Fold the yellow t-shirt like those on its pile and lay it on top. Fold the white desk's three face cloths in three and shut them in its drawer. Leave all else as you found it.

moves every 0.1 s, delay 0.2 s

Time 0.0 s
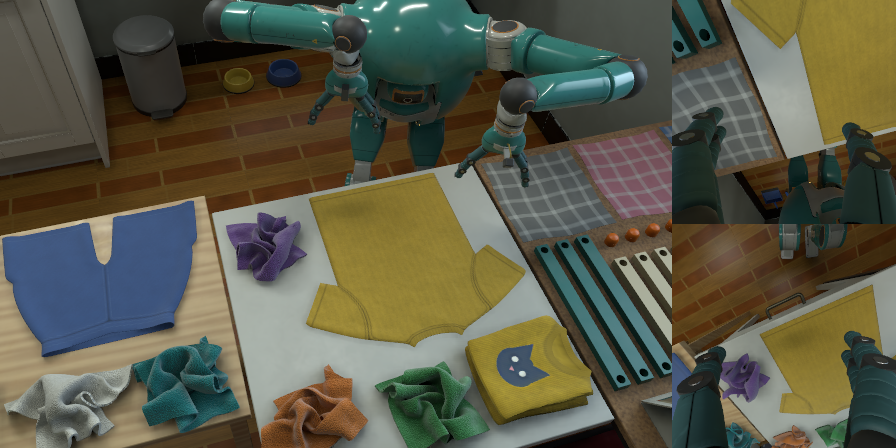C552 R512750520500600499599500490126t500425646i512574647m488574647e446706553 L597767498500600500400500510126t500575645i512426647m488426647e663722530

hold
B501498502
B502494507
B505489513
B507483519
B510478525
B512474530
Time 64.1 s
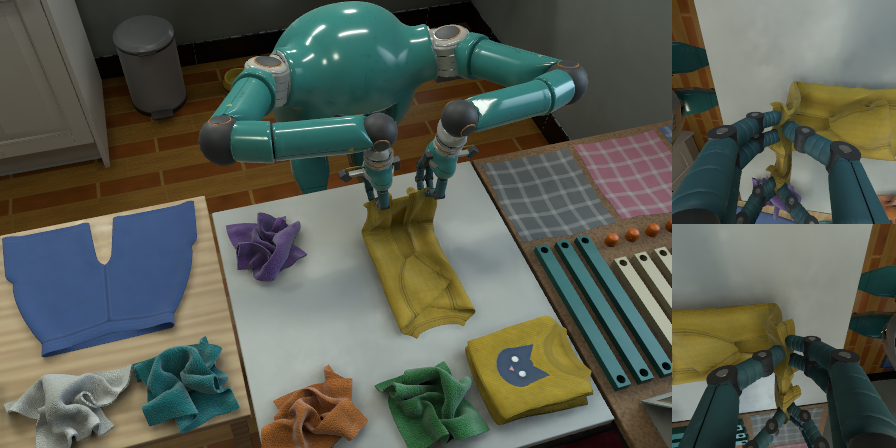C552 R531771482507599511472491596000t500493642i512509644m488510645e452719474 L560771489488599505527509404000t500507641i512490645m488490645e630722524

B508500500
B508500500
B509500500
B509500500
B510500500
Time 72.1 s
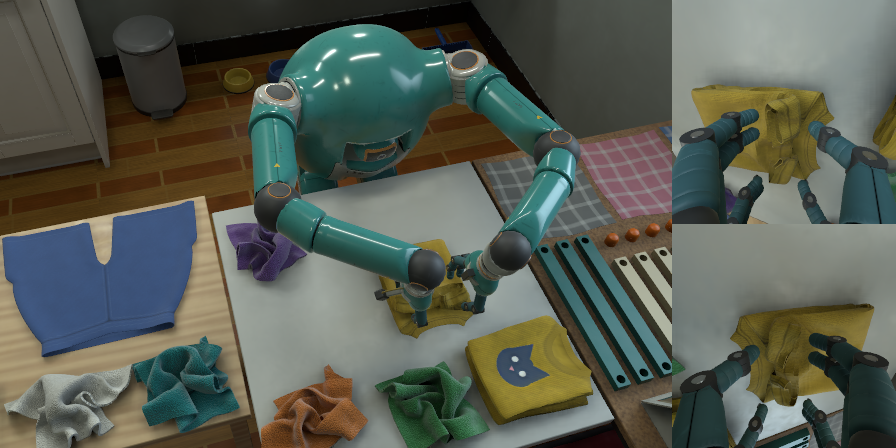C552 R547788427503596527472475593054t500464646i512535646m488535647e478733445 L576788434483596521525525407055t500536646i512464647m488464647e622736487

R500495499493501499500 L501495499493500498500
R500497499496500499500
L500499500
R500501500500500500500
hold
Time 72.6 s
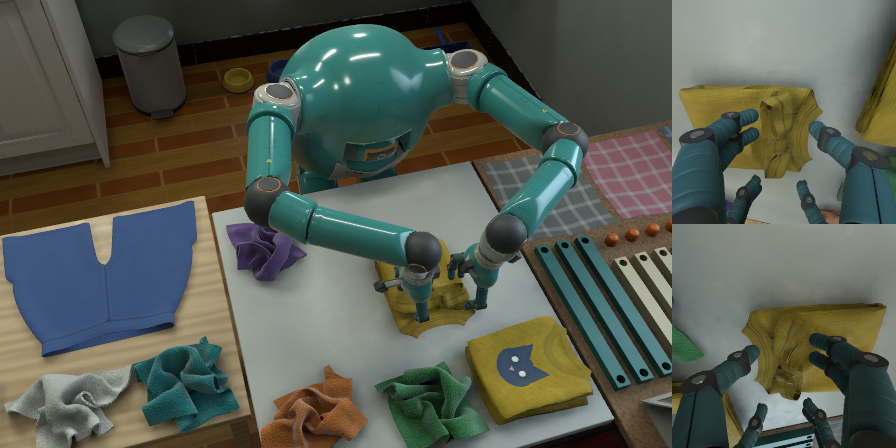C552 R547786426506598517472486595055t500464646i512535646m488536647e475731446 L576785434486598511527514405055t500536646i512464647m488464647e625733489

hold
R499501502498500500500 L499502503498500500500
R498503505495501499500 L497503506495500499500
R497504507492501498500 L496504508492499498500
R497505507490501497500 L496505509490499497500
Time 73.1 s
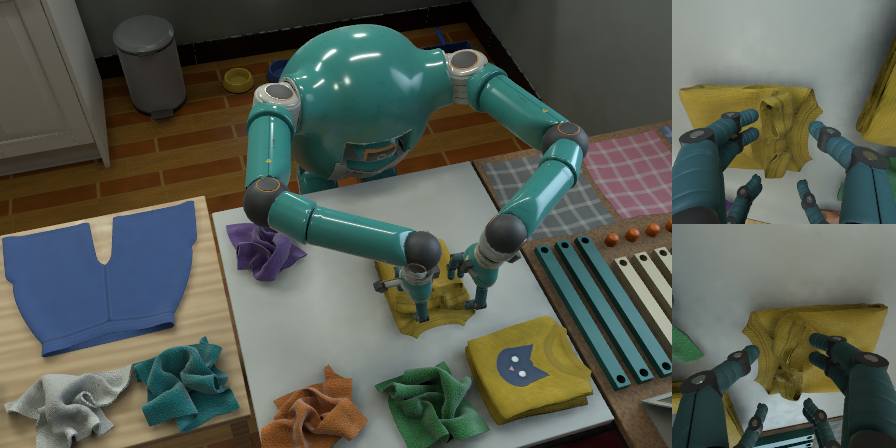C552 R547787427506599514472488595055t500464646i512535646m488536647e473730446 L576786434487599509527512404055t500536646i512464647m488464647e627733490

R498507505488501497500e484493503 L497507507488499497500
R498508503487501497500 L497508504486499497500e512495509
R500507498487500497500 L499507499486500497500e510495508
R502507493488500497500 L501506494488500498500
R503506490492501498500 L503505489493500499500
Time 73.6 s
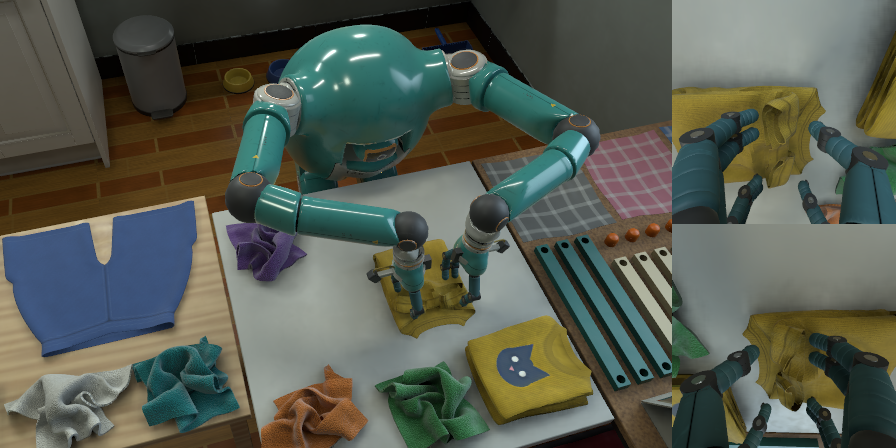C552 R546790429512599495473508596055t500464646i512535646m488536647e466728446 L574789437493599489528492404055t500536646i512464647m488464647e632732494

R503502487496501499500 L504503487497500499500
R503500486 L504501487
R503500487 L503501487
R504500487 L503501486499500500500
R504500486 L503500486
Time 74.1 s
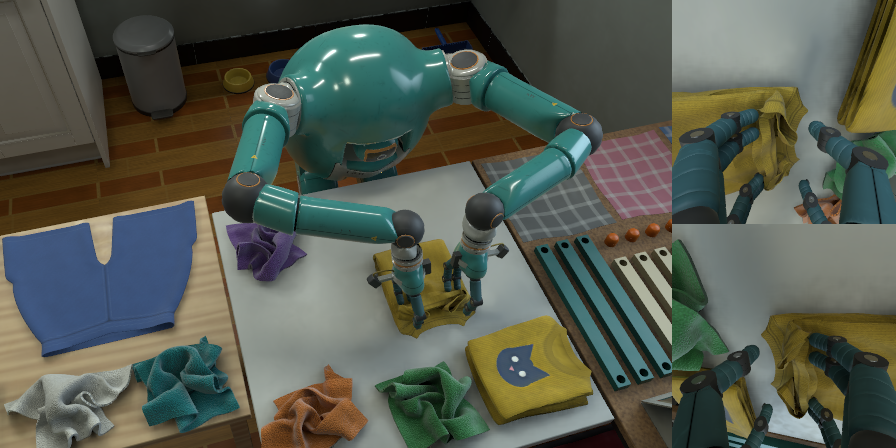C552 R548792423515597483474521594055t500464646i512535646m488536647e465729446 L576791431496597478528480406055t500536646i512464647m488464647e633732494

R503501486 L503500486
R503501486 L503500486
R503501487 L504501487
R503501487 L504501487
R504501488 L503501488
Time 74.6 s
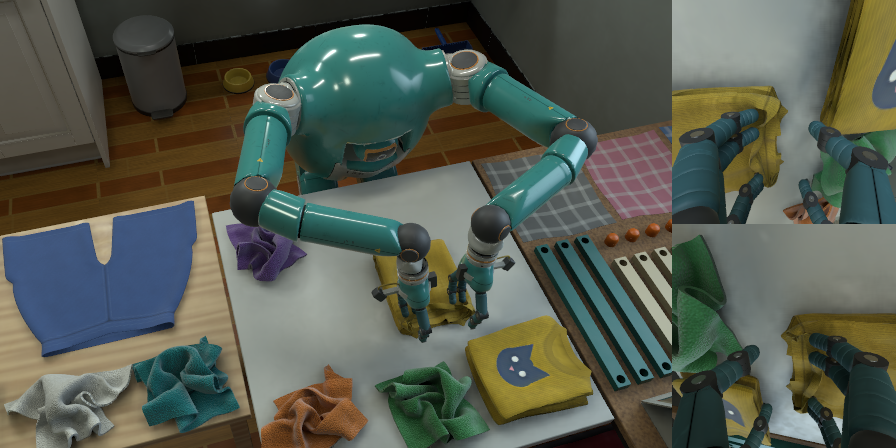C552 R550792416515597483474521594055t500464646i512535646m488536647e469730446 L578791424496597477528479406055t500536646i512464647m488464647e630734492

R503501490 L502501490
R502501492 L502501492
R502501494 L501501494
R501500497 Lt500501500
hold
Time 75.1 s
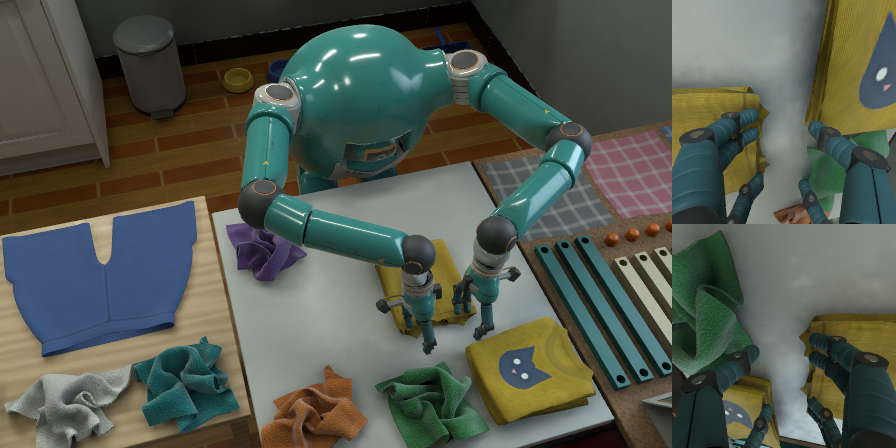C552 R552793409515597483474520594055t500464646i512535646m488536647e473732445 L579792417496597477528479406054t500536646i512464647m488464647e627735490

hold
R496496501500501499500t500497500i500502500m500502500 L501497501t500498500i500503500m500503500
R490491502500502499500e489492502 L501494504501499499500t500495500i500505500m500505500
R484485503500503499500e483487504 L499489508i500505500m500505500
R479481505501505499500e479487505 L497487511502500499500t500495500i500505500m500505500
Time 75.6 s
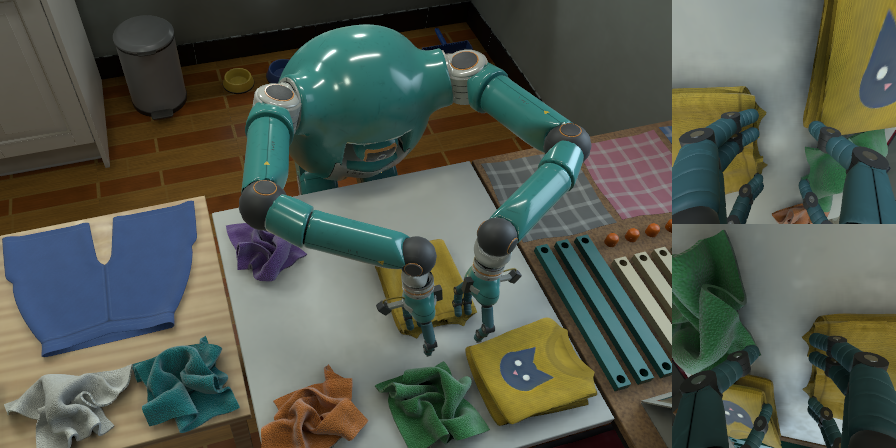C552 R551792409516597483475521595055t500463646i512536646m488536647e472732445 L580792417496597477528479406054t500536645i512465647m488465647e627735490

R474478507502506499500e474490506 L496485514502500498500t500496499
R470476507501506499500e471488508 L495485517502500498500t500487497i500510498m500510498
R468477509501507499500 L494487520502500498500t500495499i500504499m500504499
R468477510501507498500 L492489522503500498500t500502501i500499500m500499500
R467480511502508498500 L489493525502499497500
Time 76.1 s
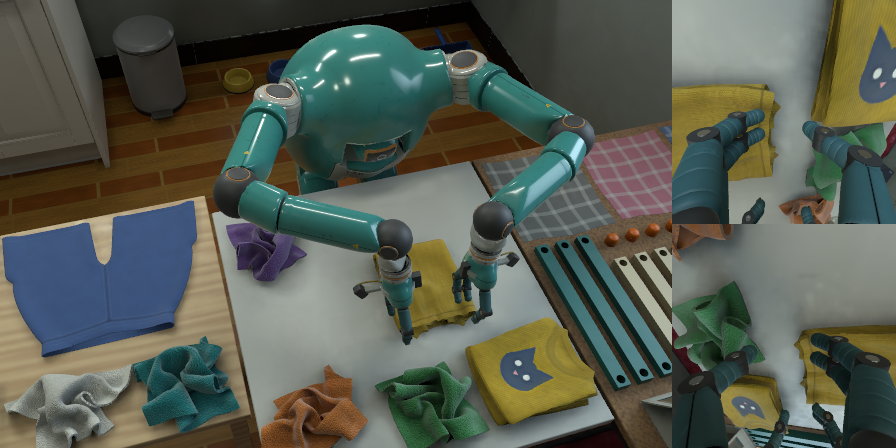C552 R539782411516597482484520597059t500461646i512537646m488537647e459725448 L578785424499598480528481406037t500527645i512472646m488473646e628730491

R467481512502510498500 L486495528501499495500
R466482514501510498500 L482496533501499493500e493486500
R465483516501510498500 L478496536501499493500e489486498
R465484517501510498500 L476497536501499494500e487487497
R466485517501510499500 L477498536501499494500
